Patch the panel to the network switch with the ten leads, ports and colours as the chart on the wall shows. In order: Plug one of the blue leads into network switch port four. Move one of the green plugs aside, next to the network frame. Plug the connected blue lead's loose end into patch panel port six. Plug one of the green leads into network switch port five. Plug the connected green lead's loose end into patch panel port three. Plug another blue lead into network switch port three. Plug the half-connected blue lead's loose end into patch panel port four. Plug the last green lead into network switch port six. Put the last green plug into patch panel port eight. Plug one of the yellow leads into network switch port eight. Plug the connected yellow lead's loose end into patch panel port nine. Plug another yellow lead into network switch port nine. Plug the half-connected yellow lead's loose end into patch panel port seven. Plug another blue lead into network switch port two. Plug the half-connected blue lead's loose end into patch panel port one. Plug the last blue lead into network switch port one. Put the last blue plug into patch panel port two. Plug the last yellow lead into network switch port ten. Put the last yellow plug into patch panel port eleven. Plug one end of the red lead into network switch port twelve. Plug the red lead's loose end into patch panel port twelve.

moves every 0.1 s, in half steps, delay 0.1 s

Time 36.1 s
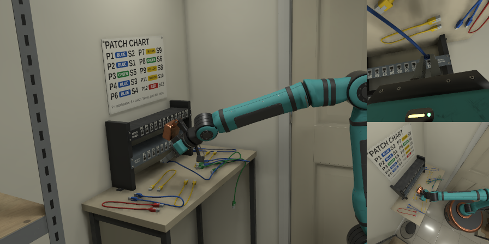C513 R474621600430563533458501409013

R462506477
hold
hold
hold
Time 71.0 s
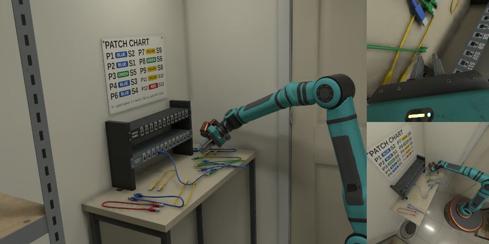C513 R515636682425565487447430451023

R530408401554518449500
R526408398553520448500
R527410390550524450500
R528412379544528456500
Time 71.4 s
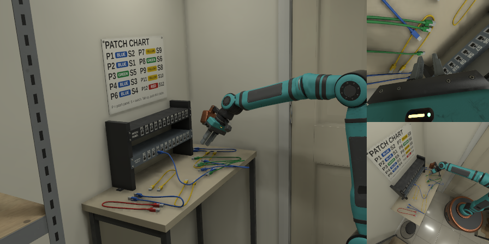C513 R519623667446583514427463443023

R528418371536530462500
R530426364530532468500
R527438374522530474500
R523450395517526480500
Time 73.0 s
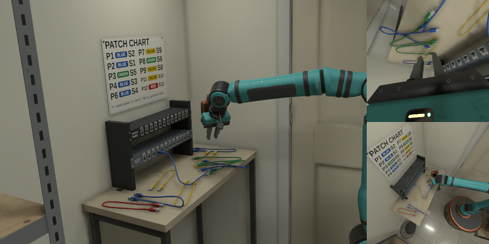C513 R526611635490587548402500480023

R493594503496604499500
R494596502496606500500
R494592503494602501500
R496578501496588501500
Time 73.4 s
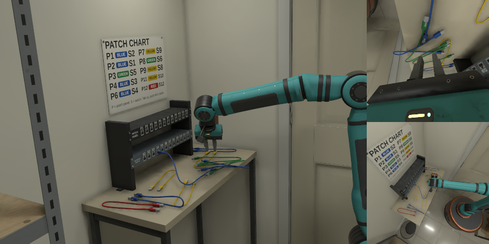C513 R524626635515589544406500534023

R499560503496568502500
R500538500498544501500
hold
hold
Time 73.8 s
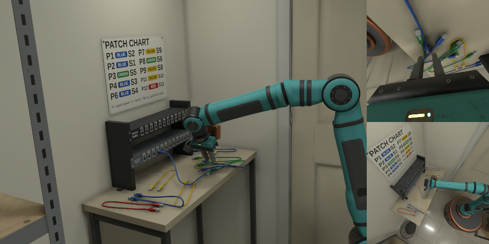C513 R523636635529589534424500565023

hold
hold
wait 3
R503498503
hold
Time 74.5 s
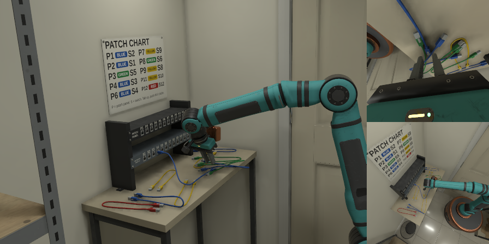C513 R523637635530589533426500567023

hold
hold
hold
R505512506499498501496
R508528512497494503500
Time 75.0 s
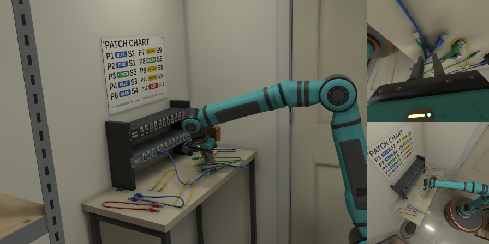C513 R523637636530589533426500567023

R511540515496494504500
R510542515
R510536512
R509528511498498501500
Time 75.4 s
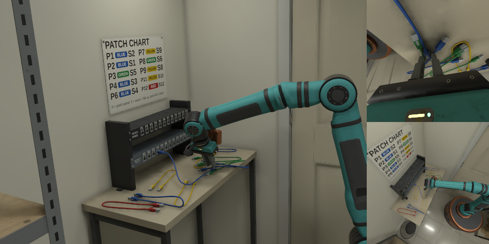C513 R525643638528591532424500565019

R507518505
R505510503
R504510502500500500481
hold
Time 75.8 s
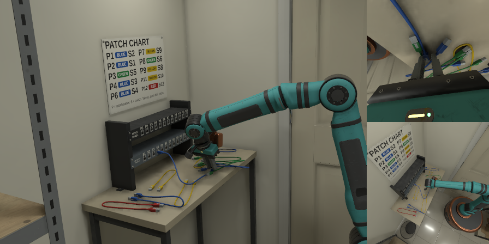C513 R525645638527591532423500564019

hold
R503510503
hold
hold
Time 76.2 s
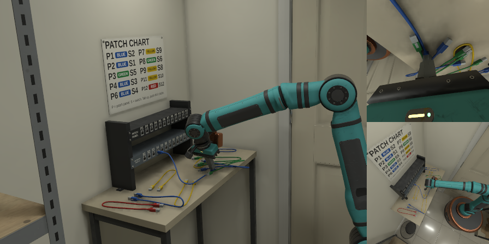C513 R525645638527591532424500564000

R503508503
R503506503
R500504503
R492504499
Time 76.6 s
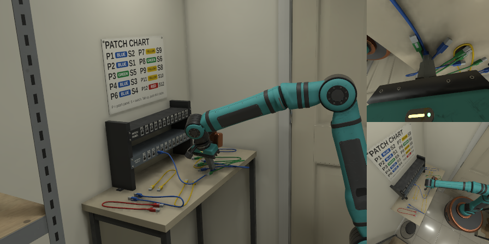C513 R525645638527591532424500564000

R482502494
R470502486
R463502481
R462498474
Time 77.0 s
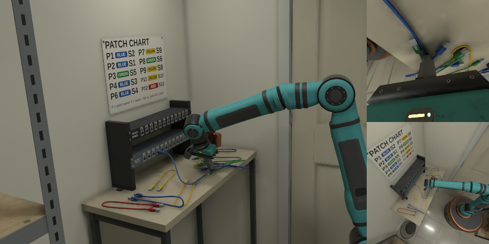C513 R522645637528591532424501565000

R463498468
R462498464
R461500463
R462500464
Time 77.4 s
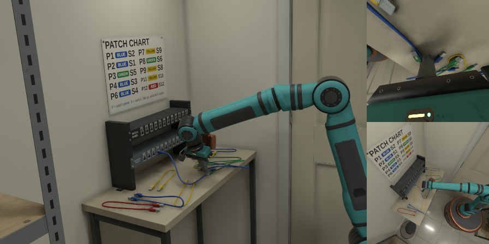C513 R516645633527591532424500565000

R467500467
R478500477
R490500488
hold
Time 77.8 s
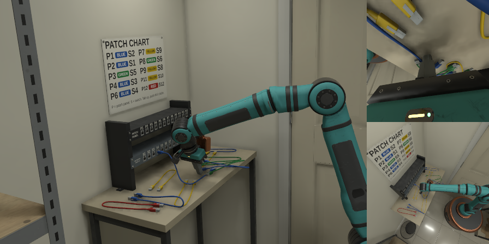C513 R511646628527591532424500565000

hold
hold
R503494500500500500514
R505482496497498503500
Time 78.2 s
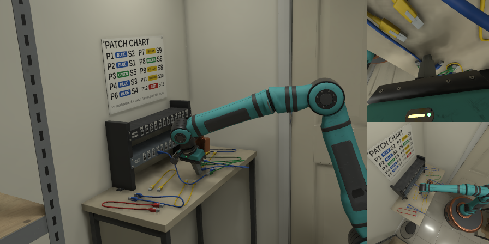C513 R510646628527591532424500565000

R508470491494496505500
R518472477489494512500
R524484467483492517500
R523506465481492515500
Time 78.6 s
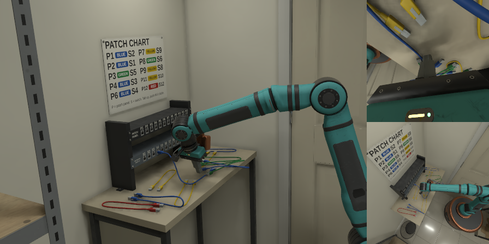C513 R511643625524593529422500563012

R520520474484494512500
R511522484
hold
hold
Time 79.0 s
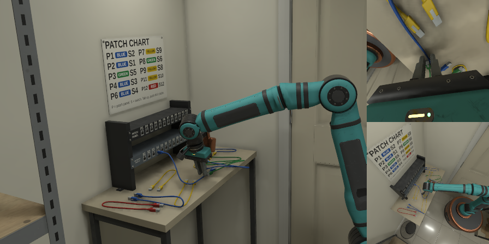C513 R514645621517596523420500560014

hold
hold
hold
R503502500
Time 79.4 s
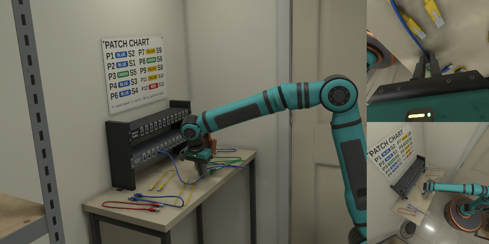C513 R514646621516596522420500560014

R503506500
R503510500
R503510500
hold
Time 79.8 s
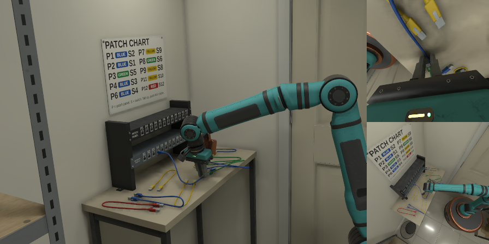C513 R514647621516596522420500560014

hold
hold
R501500502500500500486
hold
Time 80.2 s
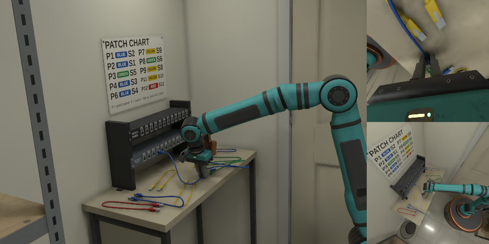C513 R514648621516596522420500560014

hold
hold
hold
hold
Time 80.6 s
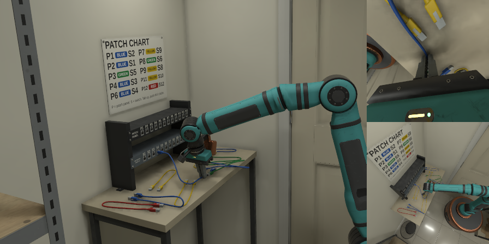C513 R514648621517596522420500560004

R491492492
R481486482498502501500
R468480471
R460478467
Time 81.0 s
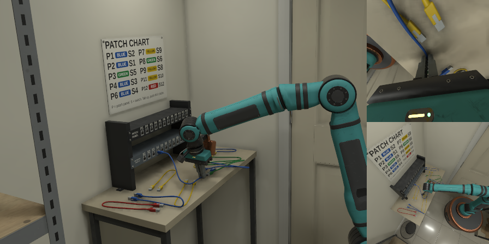C513 R512647620517596522421500561004

R452480467500500500500
R447486467
R447490470
R452492474
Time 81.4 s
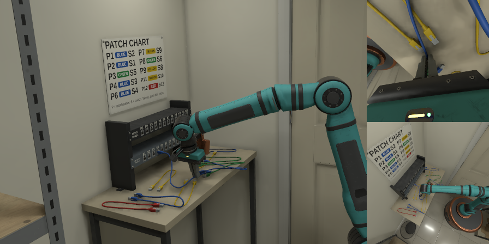C513 R505644615517596522421500561004

R467492483
hold
hold
hold
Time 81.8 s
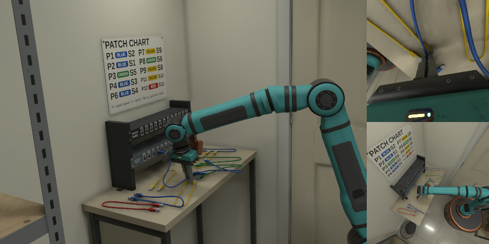C513 R499644612517596522421500561004

hold
hold
R502498499500500500519
hold
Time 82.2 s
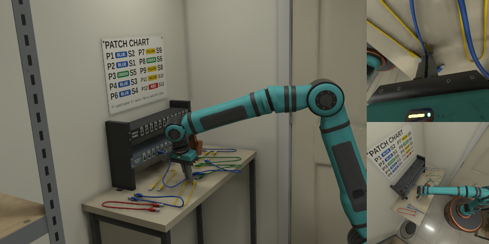C513 R499644612517596522421500561008

hold
hold
R505486504
R510466510503500498500
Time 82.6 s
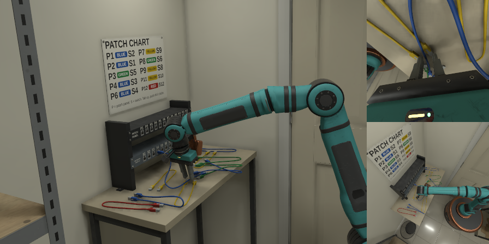C513 R499644612517596522421500561023

R521450527511502491500
R540450555522504483500
R552458574530508477500
R555470577530508477500
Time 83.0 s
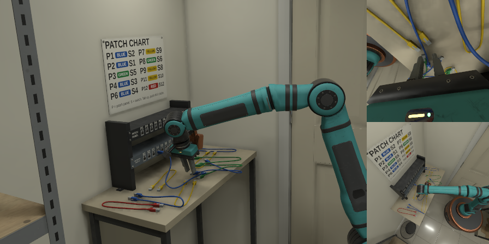C513 R503637618524592530422500562023

R543480560525506480500
R528488537
R515492518
hold
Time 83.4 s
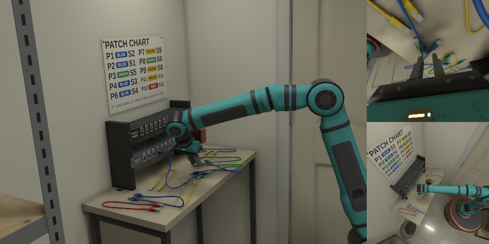C513 R509635626532587538423500564023

hold
hold
hold
R497502490491500508493
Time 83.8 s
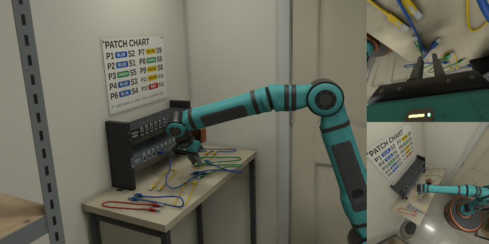C513 R509634626533586539423500564023

R492506478480498517500
R487508466468498527500
R484510459460496533500
R481516456457496538500
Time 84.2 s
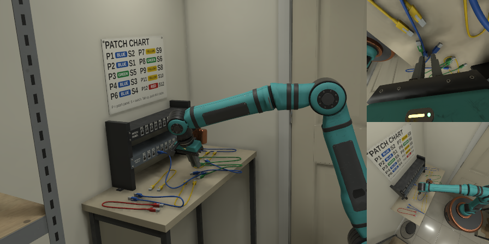C513 R507636622522594527423500563016

R481522458458496537500
R486530467469498528500
R492538481480500516500
R497538492
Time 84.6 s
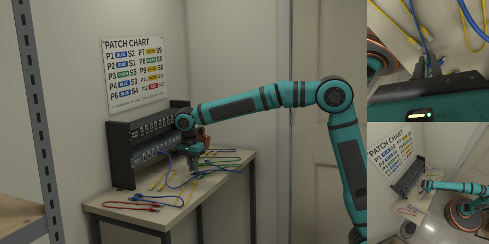C513 R504641616507599509422500562016

R500534497495500504500
R502520499
R502510499498500501484
hold
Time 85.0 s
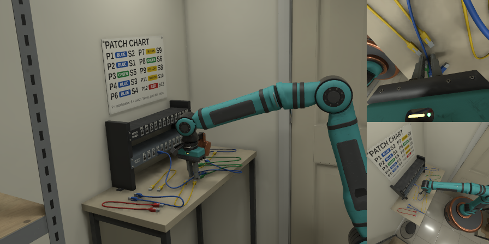C513 R504645616505600507422500562008

hold
R503498500
hold
hold
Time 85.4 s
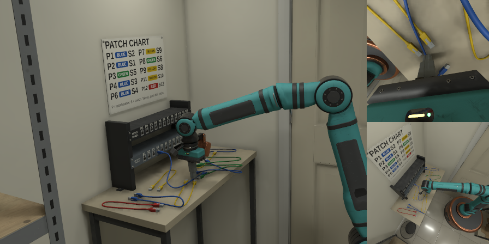C513 R504645616505600507422500562000

hold
R503504500
R503508500
R503508500
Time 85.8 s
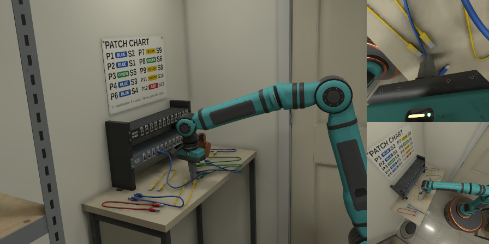C513 R504646616505600507422500562000

R503504500500500500518
hold
hold
hold
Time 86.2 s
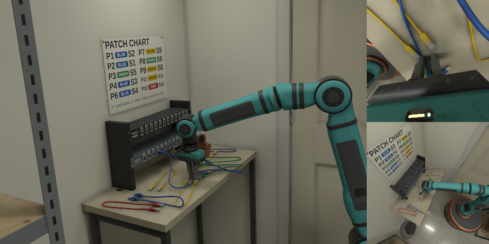C513 R504647616505600507422500562018

hold
R503502500
R503506500
R503508500
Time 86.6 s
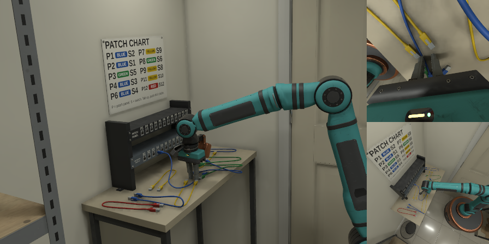C513 R504647616505600507422500562018

hold
hold
R503506500500500500482
hold
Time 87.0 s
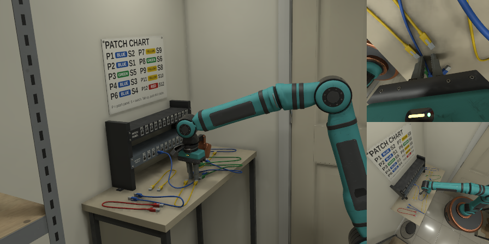C513 R504647616505600506422500562009

hold
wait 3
R498502501
R497496500
hold
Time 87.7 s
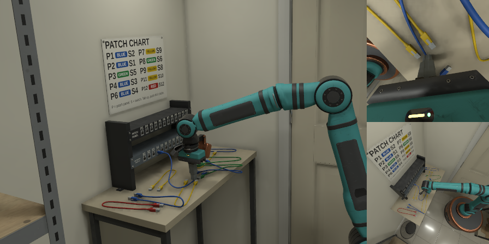C513 R504647616506600506422501562000

R499496498501500502518
R502496499
hold
hold
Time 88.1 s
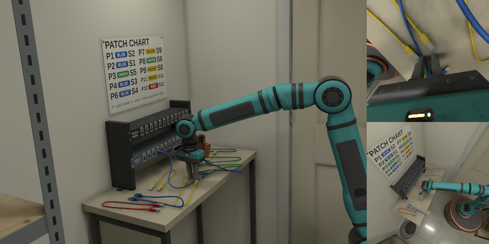C513 R504647616505600507422500562018

hold
hold
hold
R503494500
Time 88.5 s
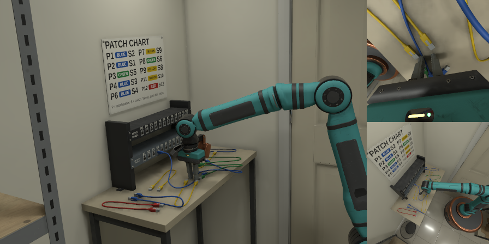C513 R504647616505600507422500562018

R506482498
R508470497
R508472497
hold
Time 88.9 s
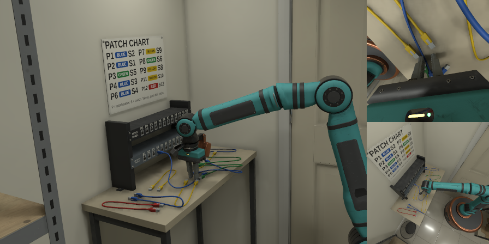C513 R504644615505600507422500562018

R504492499502500499500
hold
hold
hold
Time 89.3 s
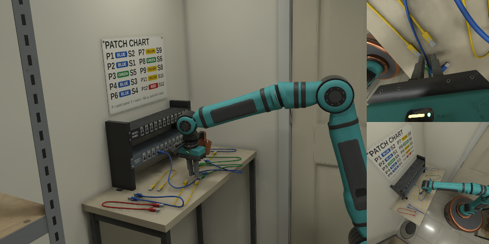C513 R505643615506600507422500562018

R503496500506496495495
R506496501514494489500
R508496501520492484500
R510498503527490482500
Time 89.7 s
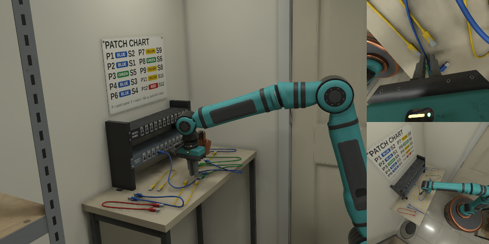C513 R505643615509599511420500561013

R510498503528490481500
R508498501529490481500
R508498501526490481500
R508496502525492483500
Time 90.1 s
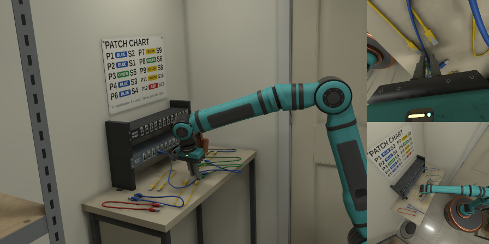C513 R506643615518595526417500556013

R507496503517494489500
hold
hold
hold
